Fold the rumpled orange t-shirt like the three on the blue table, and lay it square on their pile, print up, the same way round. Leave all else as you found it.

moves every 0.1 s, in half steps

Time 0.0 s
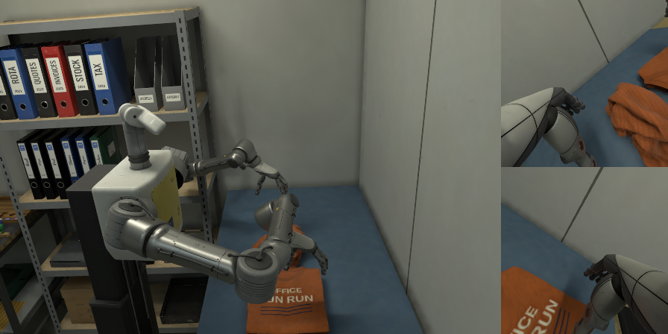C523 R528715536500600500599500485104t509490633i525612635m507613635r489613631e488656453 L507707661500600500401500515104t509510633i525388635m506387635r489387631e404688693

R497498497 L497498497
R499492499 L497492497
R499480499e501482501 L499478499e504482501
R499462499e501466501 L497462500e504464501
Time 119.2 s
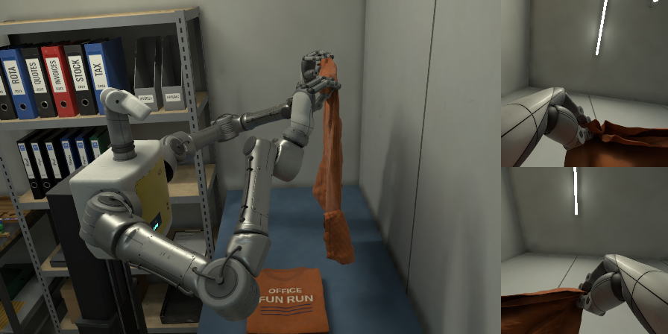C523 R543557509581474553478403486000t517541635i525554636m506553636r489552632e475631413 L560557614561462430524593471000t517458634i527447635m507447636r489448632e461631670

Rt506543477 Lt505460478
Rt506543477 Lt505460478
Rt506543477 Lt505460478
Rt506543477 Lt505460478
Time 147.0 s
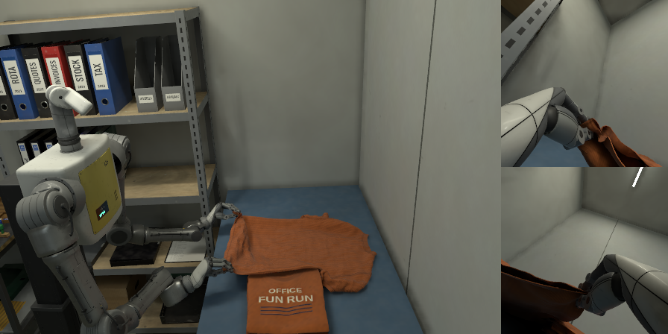C523 R459740574590533530531405511000t517541635i526554636m506553636r489552632e375716479 L465740679598522502486569429000t517458634i527446636m507449635r489448632e344718621

R465530500499500504500t506543477 L465526500500498506500t505460478
R476518500t506543477 L476518500499498504500t505460478
R487508499t506543477 L490508499t505460478
Rt506543477 Lt505460478
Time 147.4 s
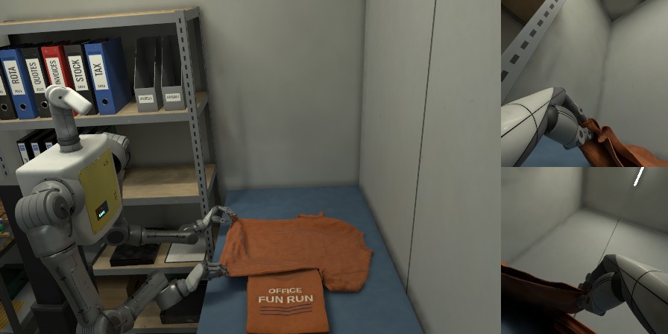C523 R455744575589534529532406511000t517541635i526554636m506553636r489552632e372717480 L461744680597524502485568429000t517458634i527446636m507449635r489448632e341718620

Rt506543477 L499498499t505460478
Rt506543477 Lt505460478
Rt506543477 Lt505460478
Rt506543477 Lt505460478
Rt506543477 L499496499t505460478
Rt506543477 Lt505460478
Rt506543477 Lt505460478
Rt506543477 Lt505460478
Rt506543477 Lt505460478
Rt506543477 Lt505460478
Rt506543477 L499498499t505460478
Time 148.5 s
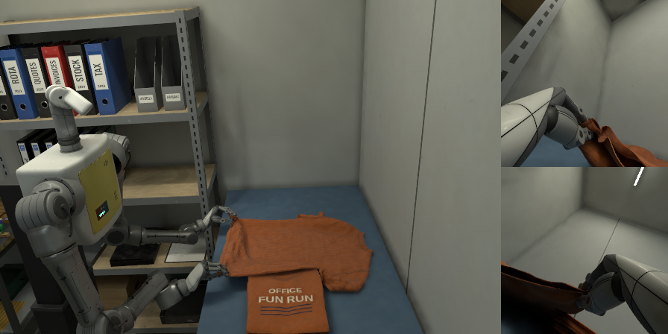C523 R455744575589534529532406511000t517541635i526554636m506553636r489552632e372717480 L461744680597524502485568429000t517458634i527446636m507449635r489448632e341718620

R494504500500500503500t506543477 L496502499503500503500t505460478
R490510502500502506500t506543477 L492508500503498506500t505460478
R485518505498504509500t506543477 L485514505505498510500t505460478
R482522508496506510500t506543477 L481520507506498511500t505460478
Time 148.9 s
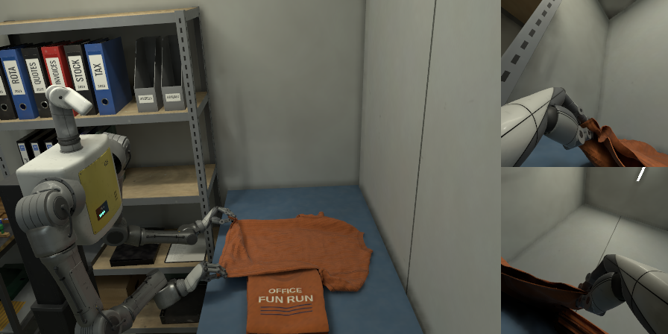C523 R453747576588538527537408511000t517541635i526554636m506553636r489552632e370717481 L460747680596529504482570431000t517458634i527446636m507449635r489448632e340718620

R479526508496506513500t506543477 L479524508508498512500t505460478
R481526509496506513500t506543477e485504516 L479524508506498514500t505460478
R482522508496506510500t506543477 L483520506506498511500t505460478
R487516505496504507500t506543477 L487514502505498510500t505460478
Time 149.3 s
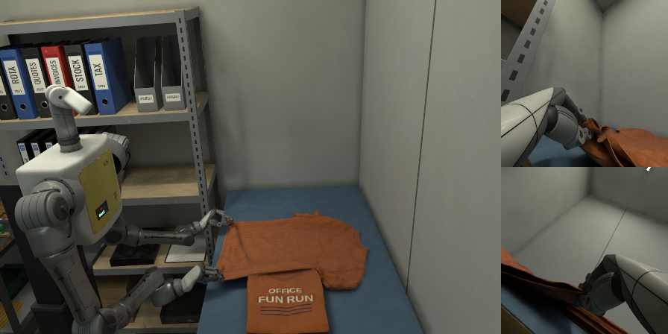C523 R450752578586546523544411512000t517541635i526554636m506553636r489552632e367718485 L456752682593536507477571433000t517458634i527446636m507449635r489448632e339717620

R492510500499502504500t506543477 L492506500t505460478
Rt506543477 L496500499t505460478
Rt506543477 Lt505460478
Rt506543477 Lt505460478
Rt506543477 Lt505460478
Rt506543477 Lt505460478
Rt506543477 Lt505460478
R500498497t506543477 Lt505460478
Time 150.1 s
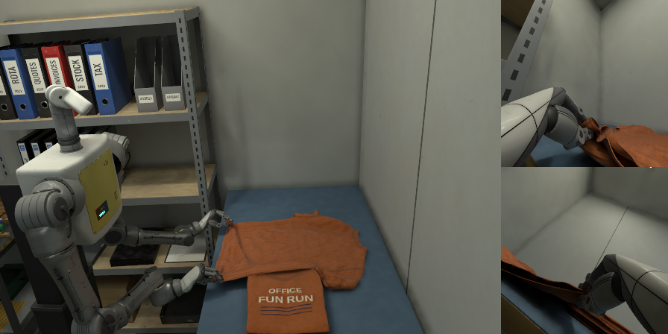C523 R449753578586547522545412512000t517541635i526554636m506553636r489552632e366718486 L456753682592538507476571434000t517458634i527446636m507449635r489448632e338717620

Rt506543477 Lt505460478
Rt506543477 Lt505460478
Rt506543477 Lt505460478
Rt506543477 Lt505460478
Rt505539480i493478489m499489493r500501500 Lt505463481i492521490m499509495r500499500
Rt502521490i497493496m500501497r499509500 Lt501482491i497502498m500497498r500491501
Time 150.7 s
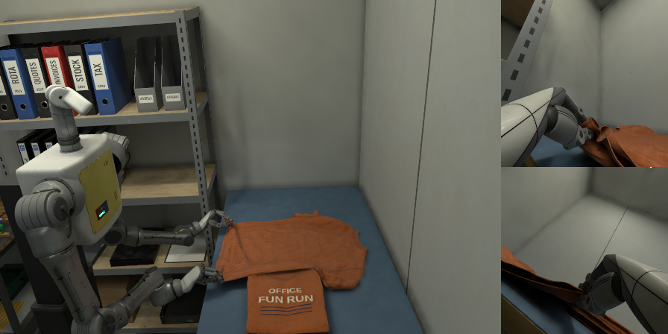C523 R449753578586547522545412512000t517542635i526554636m505552636r489552632e366718486 L456753682592538507476571434000t517458634i527446636m507449635r489448632e338717620

Rt499495498i500512499m502513500r500517500 Lt498508499i499485501m500479502r500480501
Rt497483500i499517500m502520500r500519501 Lt497519500i499482500m499476501r500478501
Rt497479501i499519499m501519500r500509499 Lt496522501i499478499m499480500r500487499
Rt498487501i499511500m500512500r500508499 Lt498513501i499486499r500492499
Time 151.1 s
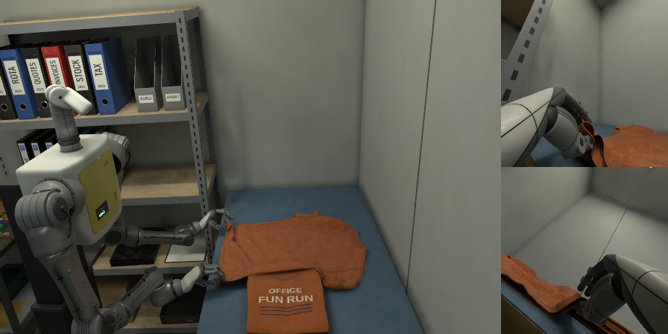C523 R449753578586547522545412512026t515530634i525572636m506571635r489570632e366718486 L456753682592538507476571434030t515473634i525428636m506425636r489426632e338717620

Rt499496500i499503500m500504500 Lm500497500r500496499
Rt500501500 Lt500499500i500499500
Ri500499500 Lt500499500
Li500501500
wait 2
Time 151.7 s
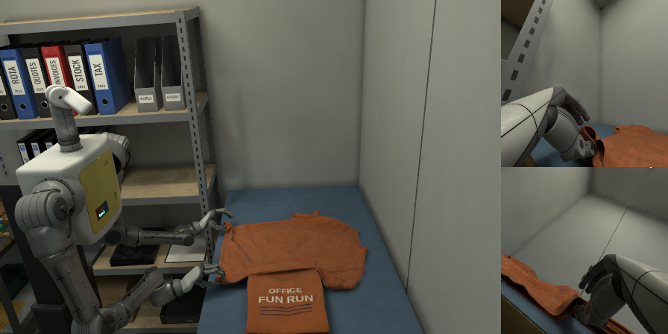C523 R449753578586547522545412512032t515527634i525575635m506575635r489575631e366718486 L456753682592538507476571434038t514476634i525422635m506422635r489422631e338717620

R486498498 L486498501
R473496497 L473496500
R457492496 L457492499
R450488495 L449490497
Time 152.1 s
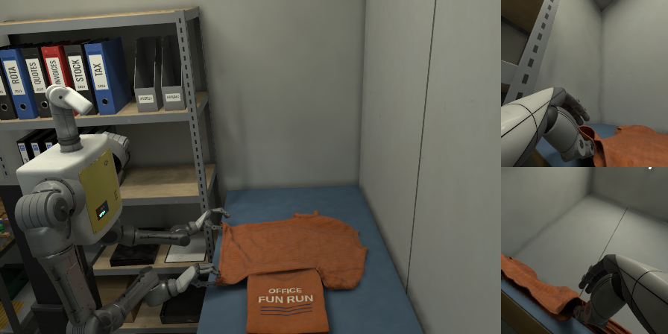C523 R443753577585547522545412512032t515527634i525575635m506575635r489575631e362719484 L450752682592538507476571434038t514476634i525423635m506422635r489422631e334716619

R453486495 L453486492
R462484495e481500485 L461484489
R473478494e488500484 L474482487
R480476493 L482478484
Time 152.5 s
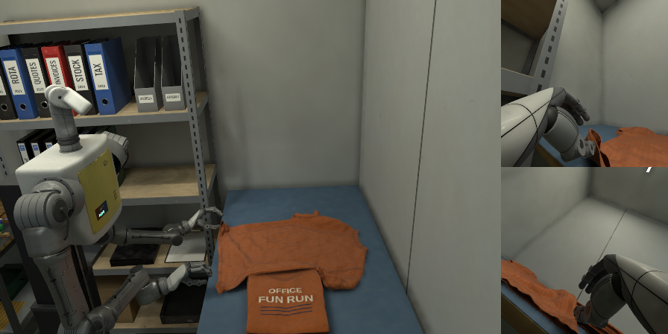C523 R436749576586547522545412512032t515527634i525575635m506575635r489575631e357719481 L443749681592538507476571434038t514476634i525423635m506422635r489422631e327714617

R483470492 L485470478
R485464492 L485462475501500499500e471488479
R488458492 L484456472e468486482
R491456495 L487454469e468486482
